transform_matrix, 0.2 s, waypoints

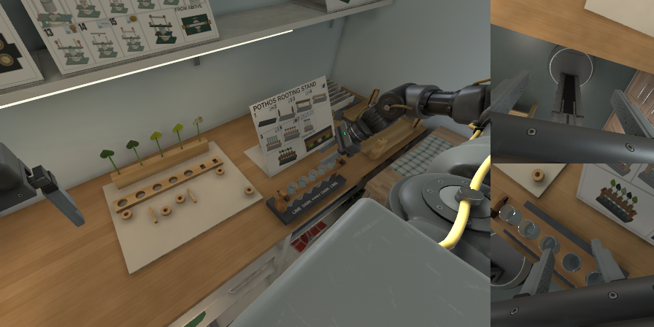R 382 -638 1050, 42 40 -81, 69 -72 1, 50. L 379 75 1349, 0 0 -100, 0 -100 0, 110. Base. Head -40 46. Camera 111 -52 1616, 53 -45 -72, -64 -77 0
right matrix: 0.586 0.692 0.423 0.382 0.566 -0.722 0.398 -0.638 0.581 0.006 -0.814 1.050; gripper: 0.050
left matrix: 1.000 0.000 -0.001 0.379 0.000 -1.000 0.001 0.075 -0.001 -0.001 -1.000 1.349; gripper: 0.110
base: 0.000 0.000 0.000
head: -0.698 0.805

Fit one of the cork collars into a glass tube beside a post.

right matrix: 0.601 0.668 0.439 0.410 0.543 -0.744 0.390 -0.586 0.587 0.004 -0.810 1.045
left matrix: 1.000 0.000 -0.001 0.380 0.000 -1.000 0.000 0.075 -0.001 0.000 -1.000 1.349
